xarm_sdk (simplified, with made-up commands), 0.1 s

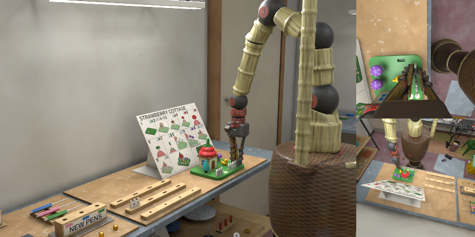R 443 -7 54, 0 0 -100, -98 -21 0, 16. Base. Camera -771 1320 645, 76 -61 -21, -63 -78 -1
arm.set_servo_cartesian([442.7, -7.4, 54.3, -179.8, -0.1, -77.9])
arm.set_gripper_position(103)
base.move(0.0, 0.0, 0.0)

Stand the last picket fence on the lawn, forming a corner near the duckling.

arm.set_servo_cartesian([443.0, -6.5, 61.6, -179.8, -0.1, -77.9])
